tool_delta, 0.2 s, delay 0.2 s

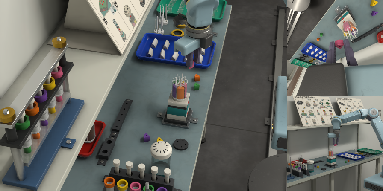R 148 791 1139, 0 100 0, -71 0 -71, 20. Camera 1001, 0 63 78, 100 0 0

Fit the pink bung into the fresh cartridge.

R497528510500500437497
